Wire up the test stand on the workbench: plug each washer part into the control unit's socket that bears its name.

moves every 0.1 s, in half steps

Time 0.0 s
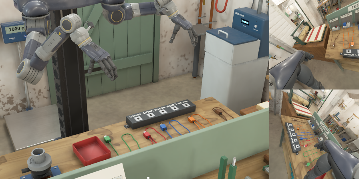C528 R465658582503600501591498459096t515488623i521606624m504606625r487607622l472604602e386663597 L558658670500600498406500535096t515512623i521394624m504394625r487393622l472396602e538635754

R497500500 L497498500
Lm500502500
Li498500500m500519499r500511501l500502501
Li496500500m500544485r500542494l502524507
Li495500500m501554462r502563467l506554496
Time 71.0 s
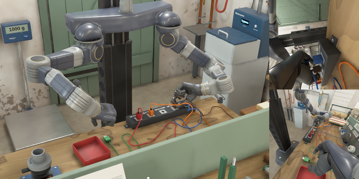C528 R466693544482591538590499544024t515520624i515574625m507543574r490540566l478539559e404646568 L546708608422552464547508412017t515476624i515432625m506456574r490460566l479461559e601695675

L500472500t500499500e510484487
L497474501498502499500e511484490
L499484502499502502500
hold
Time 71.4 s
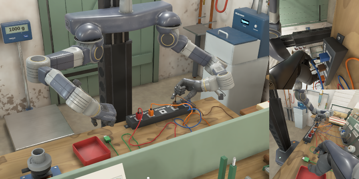C528 R466693544482591538590499544024t515520624i515574625m507543574r490540566l478539559e404646568 L546704607422551465545507411016t515475624i515432625m506456574r490460566l479461559e603693673

hold
hold
L500500500t499492500i500508500
L498500499t500496499i501504499
Lt501483495i502517495m500500498r500500498l500500498
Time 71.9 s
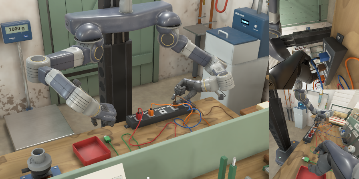C528 R466693544482591538590499544024t515520624i515574625m507543574r490540566l478539559e404646568 L546704607422551465545507411009t515470624i515437625m506456574r490460566l479461559e603693673

Lt500496500i500504500m500500501r499500500l501500500
L501502503t499501502i499499502m500500501r500500501l500500501
Lt500499500i500501500m500500501r500500501l500500501
L499502502t502479492i504521491m500500497r500499498l500500498
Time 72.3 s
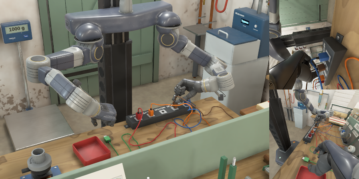C528 R466693544482591538590499544024t515520624i515574625m507543574r490540566l478539559e404646568 L546704607422551465545507411002t515466624i516442625m506456574r490460566l478461560e603693673

L499504502t505465482i507534481r500500497
L502506501t505465481i506533480m500500497r500500497l501499497
L503512499m500500497r500500497
L503516499m500500497r500500497l501499498
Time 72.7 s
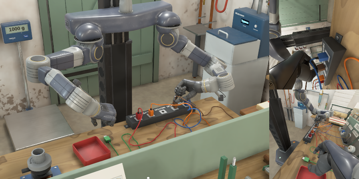C528 R466693544482591538590499544024t515520624i515574625m507543574r490540566l478539559e404646568 L546705607421551464545507411000t515461623i517446624m506456571r490460563l479460557e603693673

L503518499t505468483i507532482m500500497r500500497l500500498
L504522498t505471486i506529484m500500497r500500497l500500498
L505526496t504475488i505526487m500500497l500500498
L503522495t503479491i504522490m500500497r500499497l500499498
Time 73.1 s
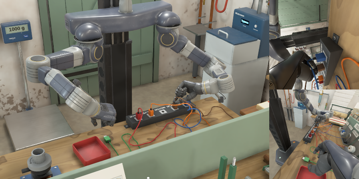C528 R466693544482591538590499544024t515520624i515574625m507543574r490540566l478539559e404646568 L546706607421550465544508411000t514460623i516445624m506456566r490460559l479460554e602694673

L504524493t503484494i503518493m500500497l500499498
Lt503487495i503515494l500499498
L503524495t502490497i502513496m500499498r500499499
Lt502493498i502511496
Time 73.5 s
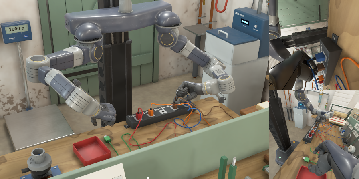C528 R466693544482591538590499544024t515520624i515574625m507543574r490540566l478539559e405646568 L546706607420549465544508411000t514459623i516443625m506455563r490459557l478459551e602694672

Lt503494498r499499499
Lt503495499i502511497
L497516501t502501500i501505499m500500502r500500501l500501501
L496510502t502513501i500493500m500501504r500501503l500501503
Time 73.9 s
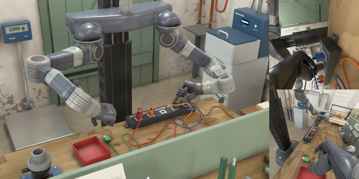C528 R466693544482591538590499544024t515520624i515574625m507543574r490540566l478539559e405646568 L546706607421550465545508411000t514461623i516442625m506455564r490458557l478459552e602695672

L495504504t501520501i499485500m500501509r500502508l501503506e505494503
L496498507t501520501i499483500m500501505r500501505l501502507
L499488509i499484500
L505480510499500497500t500504500i500495500m500500502r500500502
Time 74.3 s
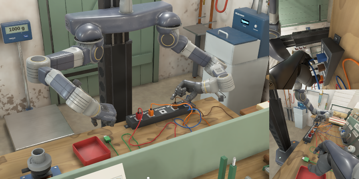C528 R466693544482591538590499544024t515520624i515574625m507543574r490540566l478539559e404646568 L546705608422551465545508411026t515481624i515424625m506456570r490460563l479461559e603694673

L513474510504498498500i500500501m500500504
L517468510509494496500t500499500i500502500r500500502
L517464510516488493500i500502500r500500502
R501502503 L517462510521484492500e519466512
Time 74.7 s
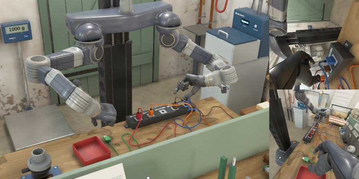C528 R466693544482591538590499544024t515520624i515574625m507543574r490540566l478539559e404646568 L550699609425556465550512414025t515481624i515425625m506456574r490460565l479461559e605690675

R501512506502500501500 L517462510524482491500
R502526508503500502500 L518462509527480491500
R505544515505500503500 L519464507526480492500
R507560519508500502500e506532494 L519464507524482491500
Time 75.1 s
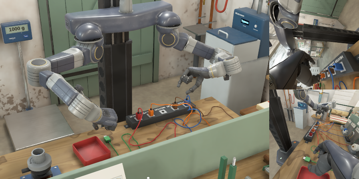C528 R467698546481589541590499544024t515520624i515574625m507543574r490540566l478539559e405650567 L554691611435568467563524426024t515480624i515426625m506456574r490460566l479461559e609682677

R507560519508498502500e512532491 L519464507525482490500
R505548515508498502500e510528495 L518464504525482490500
R503534511506500501500e511522493 L520464503524482491500
R502520508503500502500e508512495 L520464503524482491500
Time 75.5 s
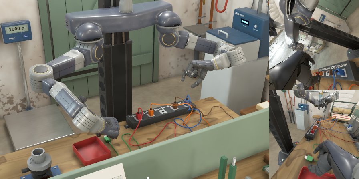C528 R468710549479586546589498545024t515520624i515574625m507543574r490540566l478539559e406656566 L560683612446580474576533443024t515480624i515426625m506456574r490460566l479461559e612673678

R501508506502500501500 L521464504524480491500
L522466502526480492500e511452502
R499498502500500500500 L519470500527482491500
L515476498525482490500
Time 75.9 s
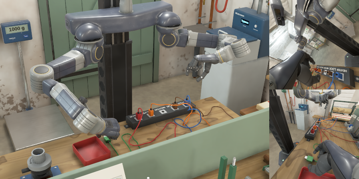C528 R468710550478586547589498545024t515520624i515574625m507543574r490540566l478539559e407656566 L564677612454587482584536460024t515480624i515426625m506456574r490460566l479461559e615662679

L511482497521484492500
L506488501516488493500
hold
L501498503503498499500
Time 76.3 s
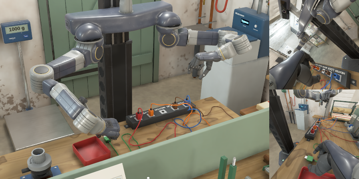C528 R468711549478586547589498545024t515520624i515574625m507543574r490540566l478539559e407656566 L566674612460591489589536472024t515480624i515426625m506456574r490460566l479461559e615657679

hold
hold
R501502506498494503500
R505504510497488505500 L499500502
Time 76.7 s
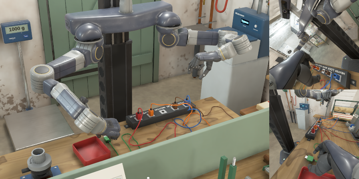C528 R468711550476586546588499547024t515520624i515574625m507543574r490540566l478539559e407656566 L566674612460591490589536473024t515480624i515426625m506456574r490460566l479461559e615657679

R511506516496484507500
R512508519495482509500
R511510521495484509500 L499500502
R509512520496486507500
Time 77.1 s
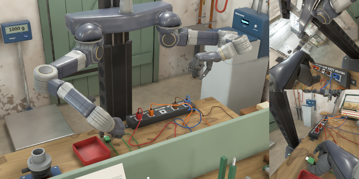C528 R471713553466585540582506557024t515520624i515574625m507543574r490540566l478539559e411655563 L566674612460591489589536473024t515480624i515426625m506456574r490460566l479461559e615658679

R505518515498492503500
R501524510e507508497
R498524508e503508499
R496522507t500505500i500497500e499508502
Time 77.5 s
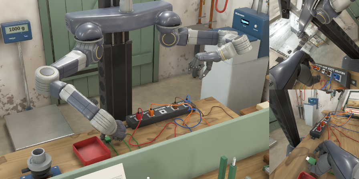C528 R471718555463585538580508560024t515520624i515574625m507543574r490540566l478539559e412656563 L566674612460591489589536473024t515480624i515426625m506456574r490460566l479461559e615657679

R497516505i500496500
R498510503t500505500i500496500
R500504500501504498500t500504500i500496500
R501502498502510497500t500504500i500496500
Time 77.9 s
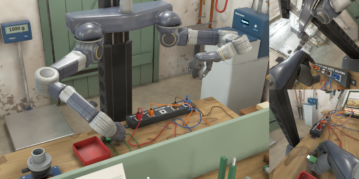C528 R471720556465585539581507558015t516526624i515569625m507543574r490540566l478539559e412658563 L566674612460591489589536473024t515480624i515426625m506456574r490460566l479461559e615657679

R500502496504516493500t500504500i500496500
R500502496505520491500t500504500i500497500
R499502497504514493500t500504500i500496500
Rt499504500
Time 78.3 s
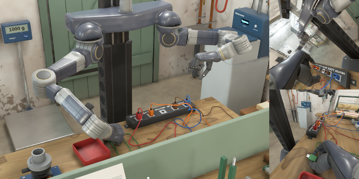C528 R471720555474585545587501549009t516530625i515566625m507543574r490540566l478539559e409661565 L566674612460591489589536473024t515480624i515426625m506456574r490460566l479461559e615657679

Rt499504500i500501500
Rt500509497i501491497m500500499r500500499
Rt501519493i503481494m500500497r500500497l501500498
R501500503t502526489i505473490
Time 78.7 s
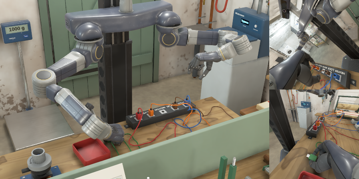C528 R471721555474585545587501549006t516533624i517564625m507543572r490540564l479539558e409661566 L566674612460591489589536473024t515480624i515426625m506456574r490460566l479461559e615657679

Rt501518494i503481494m500500497r500500497l501501497
Rt500509497i494489496m500500497r500500497
Rt504511497i489487495m500500497r500500497l500500498
Rt505514495i498483494m500500497r500500497l500500498
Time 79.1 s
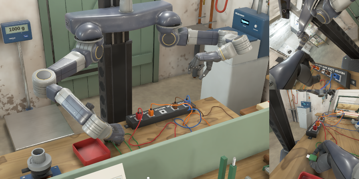C528 R472721555474585545587501549007t515532624i515564625m507543568r490540560l479540555e409661565 L566674612460591489589536473024t515480624i515426625m506456574r490460566l479461559e615657679

Rt504512496i501487496m500500497r500500497l500500498
R499498502i502488496m500500497l500501498
R499486502t501510497i501490497m500500497r500501498l500501498
R499470502497498498500l500501498
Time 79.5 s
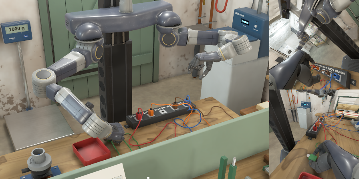C528 R472719555474585545587501549007t517532624i515564625m507543565r491540557l478541552e409660566 L566674612460591489589536473024t515480624i515426625m506456574r490460566l479461559e615657679

R498452503495492490500i502489497m500501498r499501499e488474504
R497440505494486480500r499501499e488478504
R495434504492480474500e486482508
R498434503491478473500e489484507
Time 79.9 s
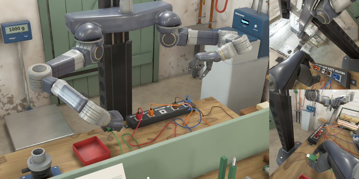C528 R471707555481590538581492558007t517532624i515564625m507544563r490541556l478541551e405656567 L566674612460591489589536473024t515480624i515426625m506456574r490460566l479461559e615657679

R500436507490480470500m500501499r500502499e490486505
R507438511490478470500
R515444518491478473500t500512496i502488496
R525450525491478473500t500510497i501489497
